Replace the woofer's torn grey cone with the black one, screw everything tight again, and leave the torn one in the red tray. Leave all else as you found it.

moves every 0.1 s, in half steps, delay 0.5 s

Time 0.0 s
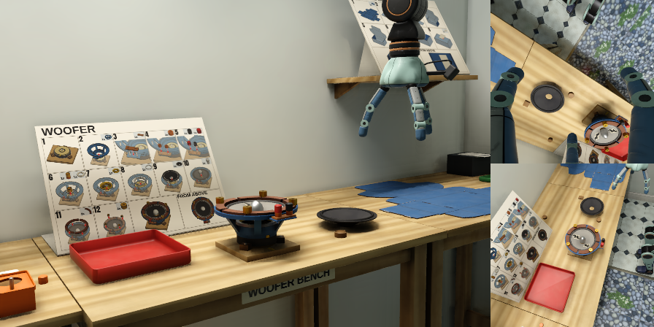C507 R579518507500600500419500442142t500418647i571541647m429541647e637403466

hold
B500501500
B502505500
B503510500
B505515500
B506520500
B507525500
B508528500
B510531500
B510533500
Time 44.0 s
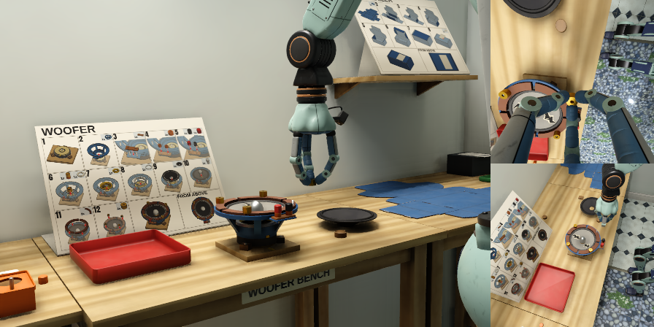C507 R533540499500600500504500400011t500487647i511507646m487507647e573410459

R503578501500588500500
R500576500500558500500
R500566500500532500500
R500544500500514500500
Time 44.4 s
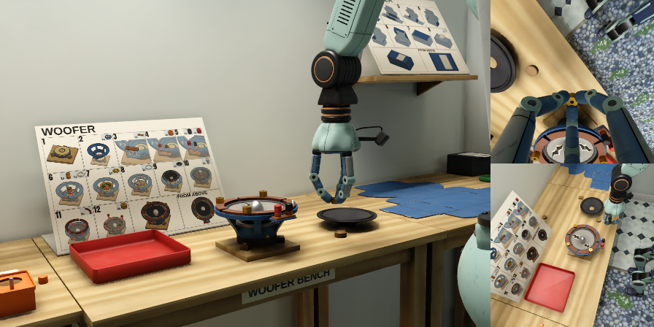C507 R544552498500600500432500427011t500487647i511507646m487507647e573411463

R500522500
R499508498t500508496i493496496m511492493
Rt500507497i494497498m509493495
R500500500
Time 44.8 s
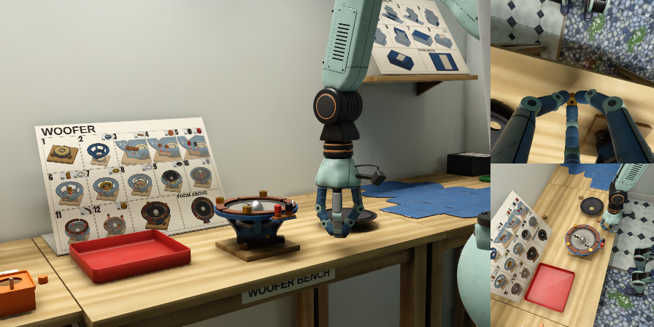C507 R544569498500600500403500474011t500487647i511506646m487507647e565422474

hold
Ri494497497
Rt500505498i495498498m507495496
Rt500502499i498499499m503498499
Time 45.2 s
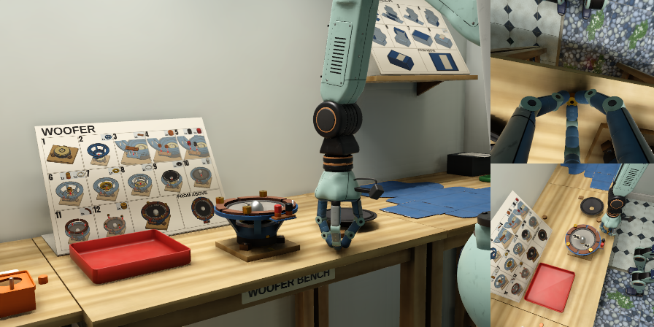C507 R544573498500600500402500478011t500487647i511506646m487507647e562427478

Rt500499500i501501500m499501500
Rt500497500i503502500m497501500
Rt500495500i505503500m496502500
Rt500492499i507504500m494503499
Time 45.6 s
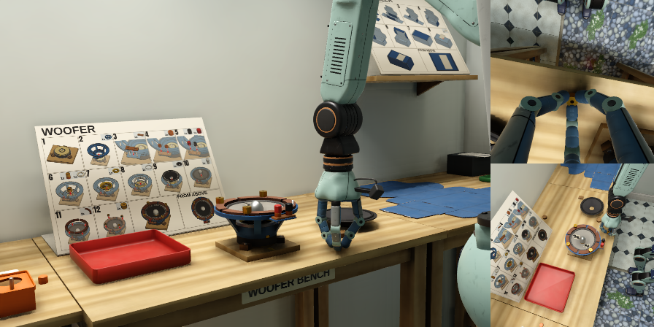C507 R544574498500600500403500478011t500487647i512507647m487507647e562427478

Rt500494499i505503500m496503499
Rt500497499
R500496500m500501500
R500474500
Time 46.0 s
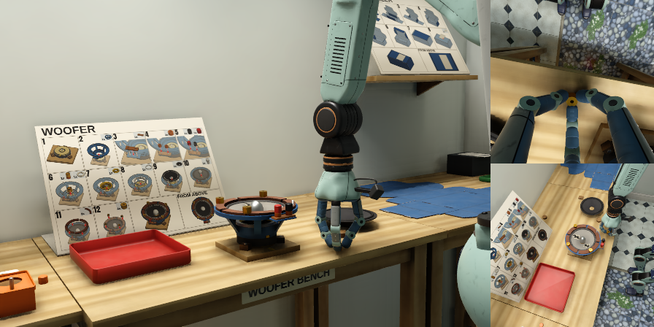C507 R544574498500600500403500478016t500484647i513508647m485508648e562427478

R500448500500504500500
R502422499500528500500
R499404498500556500500
R483398496500576500500
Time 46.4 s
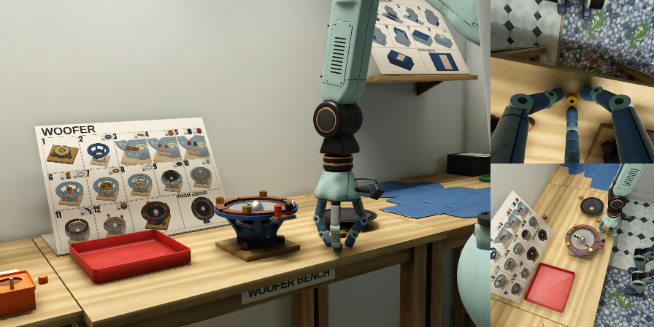C507 R544573498500600500403500478028t500478646i519511647m481511647e562427478

R464406492500584500500
R436434484498586501500
R410462476498588501500
R394484474498588501500
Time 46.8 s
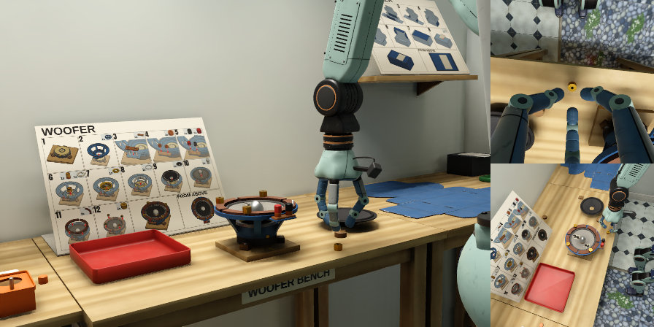C507 R544560498500600500400500492028t500478646i519511647m481511647e567419472

R391496474498588501500
R393502473498588501500
R396504473498584501500
R407504476499574503500
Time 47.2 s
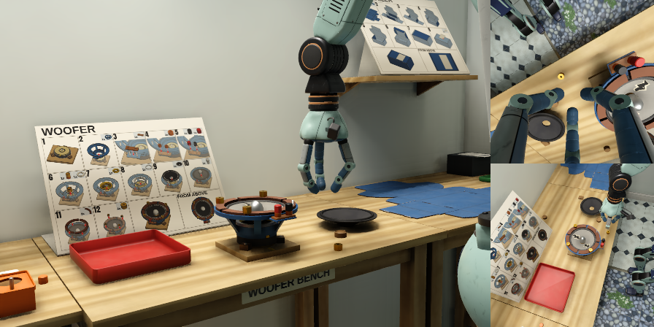C507 R534542495500600500415500553028t500478646i519511647m481511647e574409459

R426504480501560502500
R460502489501534502500
R486502497
hold
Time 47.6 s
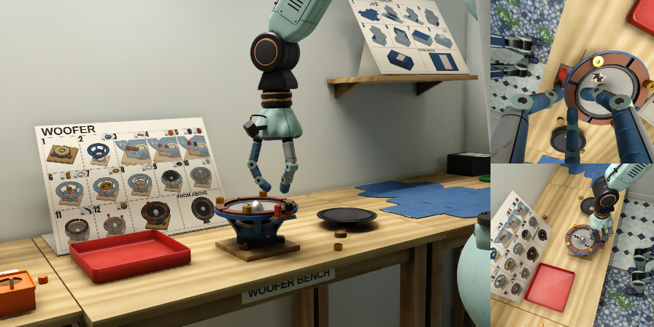C507 R511541489501600500465500594028t500478646i519511647m481511647e563413458

hold
R502520499
R502538499
R500538500
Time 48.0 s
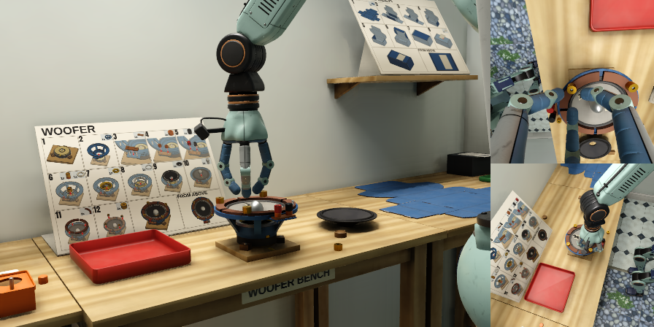C507 R498542485501600501501499600028t500478646i519511647m481511647e555418457

R500526500
R502514499
hold
hold
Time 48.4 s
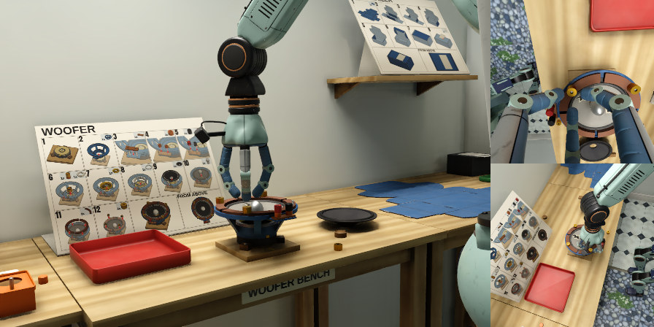C507 R498545485500600500501500600028t500478646i519511647m481511647e554419457

hold
Rt500504501i496497500m505497500
hold
Rt500505500i496497500m505497500
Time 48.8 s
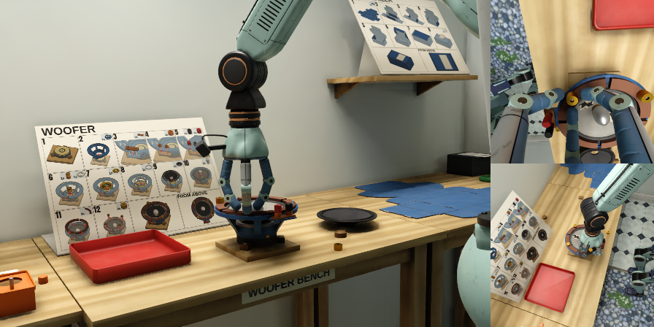C507 R498550485500600500501500600028t500478646i519511647m481511647e551422459

Rt500506500i495497500m505497500
Rt500506500i495498500m505497500
Rt500505500i495498500m505497500
Rt500502499i498499499m503498499
Rt500505497i494496496m507496496
Rt500508496i490494494m511493493
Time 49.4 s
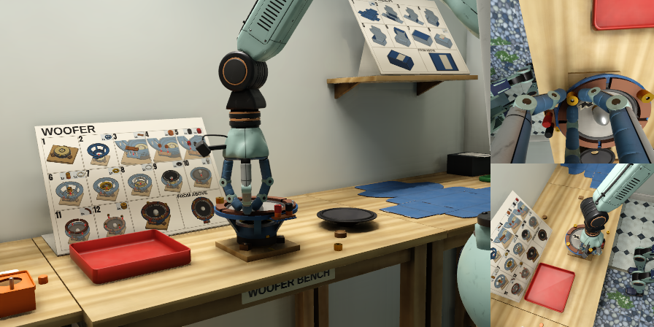C507 R498550485500600500501500600019t500482647i516509647m486509647e551422459

Rt500510495i488493493m512492492
R497500499500476500500m512493493
R497500499500432500500
R500500500499404498500t500508496
R500500500499394498500i491492494
R500500500500392500500
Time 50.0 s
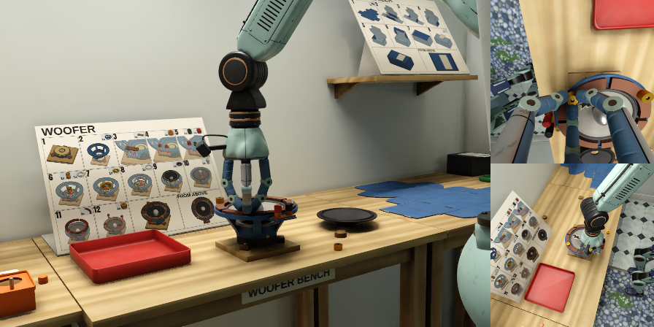C507 R498550485500600500501500600012t500486647i513507647m489507647e551422459

R500498500500392500500
R499498498500392500500
R499500498500392500500
R500500500500392500500
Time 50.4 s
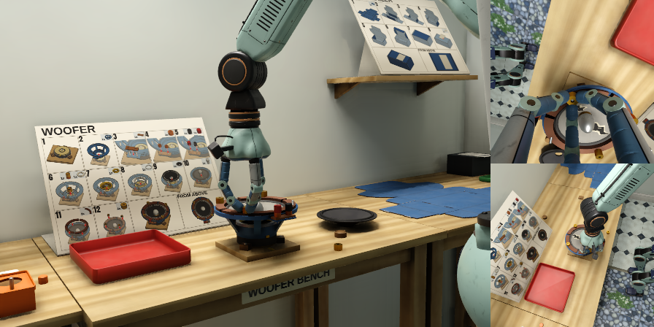C507 R498550485500600500450500586011t500487647i511508646m488506647e551422459

R500500500500394500500
R500498500502394499500t500509496m513495493
R500498500502392499500
R500500500499394498500
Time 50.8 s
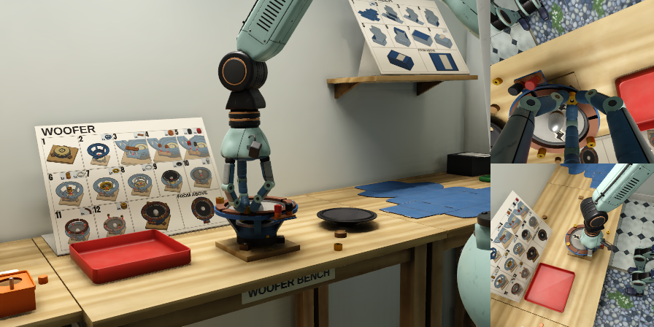C507 R498550485500600500402500521011t500486647i512507646m488506647e551422459

R500500500499392498500
R500498500500392500500
R500498500500394500500
R500500500500392500500
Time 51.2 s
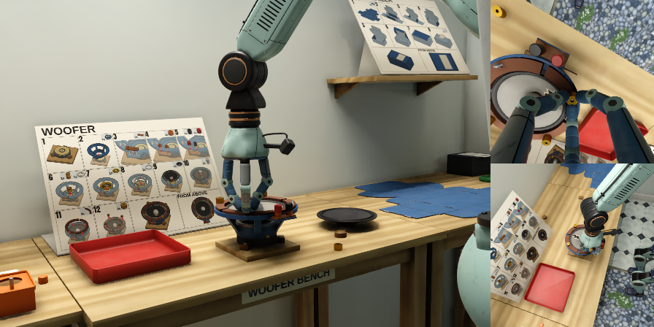C507 R498550485500600500417500444011t500486647i512507646m488507647e551422459

R500500500500392500500
R500500500500392500500
R500500500500392500500
R500500500500418500500
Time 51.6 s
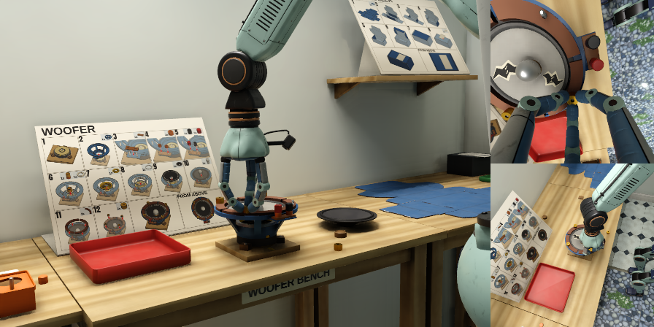C507 R498550485500600500484500401011t500486647i512507646m489507647e551422459

R500498500501462502500
Rt500507496i492493495m510495494
Rt500506497i494494497m508496496
hold
